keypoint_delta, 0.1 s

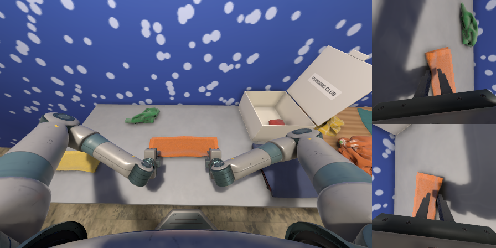R 135 657 335, 1 74 67, -1 67 -74, 24. L -162 656 335, 1 75 67, 0 -67 75, 25. Base. Head 0 49. Camera 691, 0 75 66, 100 0 0

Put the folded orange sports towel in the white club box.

R500493485500504497500503496 L500494485500502498500501498 E500500
